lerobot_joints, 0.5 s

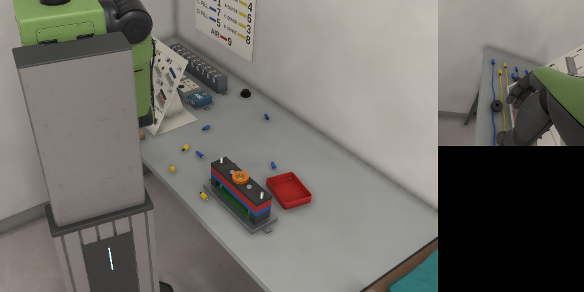R joints 8 3 100 -64 15, 554 -174 125, 13 10 -99, 97 -20 11, 47, tips 15 15 124, 23 78 126, 6 78 126, -10 40 66. Torso joints 835. Base. Camera -1111 124 1085, 72 -34 -60, -41 -91 2
{"j1.pos": 7.7, "j2.pos": 3.1, "j3.pos": 100.1, "j4.pos": -64.2, "j5.pos": 14.6, "grip.pos": 49, "thumb_x.pos": 15.0, "thumb_y.pos": 15.4, "thumb_z.pos": 124.2, "index_x.pos": 23.4, "index_y.pos": 77.9, "index_z.pos": 125.8, "middle_x.pos": 5.9, "middle_y.pos": 77.9, "middle_z.pos": 125.7, "ring_x.pos": -9.9, "ring_y.pos": 40.2, "ring_z.pos": 66.2, "t1.pos": 835.1, "forward.pos": 0.0, "left.pos": 0.0, "turn_left.pos": 0.0}

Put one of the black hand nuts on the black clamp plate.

{"j1.pos": 26.6, "j2.pos": 2.6, "j3.pos": 65.0, "j4.pos": -54.4, "j5.pos": 4.7, "grip.pos": 49, "thumb_x.pos": 15.2, "thumb_y.pos": 15.6, "thumb_z.pos": 124.5, "index_x.pos": 23.4, "index_y.pos": 78.0, "index_z.pos": 125.8, "middle_x.pos": 5.9, "middle_y.pos": 78.0, "middle_z.pos": 125.8, "ring_x.pos": -9.9, "ring_y.pos": 40.2, "ring_z.pos": 66.3, "t1.pos": 835.1, "forward.pos": 0.0, "left.pos": 0.0, "turn_left.pos": 0.0}
